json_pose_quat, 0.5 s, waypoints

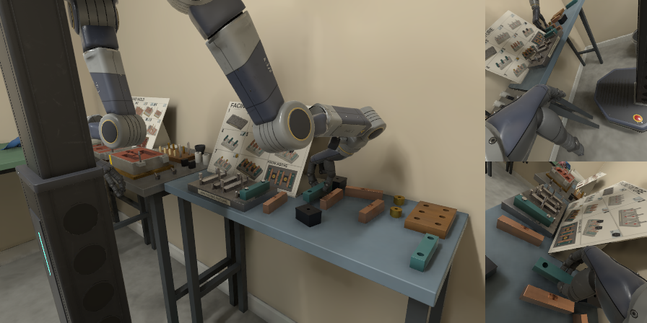R 496 -226 861, 1 5 -100, 11 99 5, 18, tips 15 30 124, 24 64 125, 6 64 125, -9 40 58, -21 40 52. L 53 321 837, 0 0 -100, -70 71 0, 96, tips 15 12 123, 21 -106 124, 4 -106 125, -13 -107 122, -28 -104 102. Base. Camera -251 -640 1203, 68 67 -30, 69 -72 -4
{"right": {"position": [0.496, -0.226, 0.861], "rotation": [0.001, 0.054, 0.998, 0.024], "gripper": 0.018, "thumb": [0.015, 0.030, 0.124], "index": [0.024, 0.064, 0.125], "middle": [0.006, 0.064, 0.125], "ring": [-0.009, 0.040, 0.058], "little": [-0.021, 0.040, 0.052]}, "left": {"position": [0.053, 0.321, 0.837], "rotation": [0.001, -0.378, 0.926, 0.000], "gripper": 0.096, "thumb": [0.015, 0.012, 0.123], "index": [0.021, -0.106, 0.124], "middle": [0.004, -0.106, 0.125], "ring": [-0.013, -0.107, 0.122], "little": [-0.028, -0.104, 0.102]}, "base": [0.000, 0.000, 0.000]}

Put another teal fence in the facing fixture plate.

{"right": {"position": [0.468, -0.224, 0.933], "rotation": [-0.008, 0.043, 0.999, 0.024], "gripper": 0.004, "thumb": [0.018, 0.056, 0.115], "index": [0.022, 0.051, 0.121], "middle": [0.005, 0.051, 0.120], "ring": [-0.010, 0.043, 0.056], "little": [-0.022, 0.042, 0.051]}}
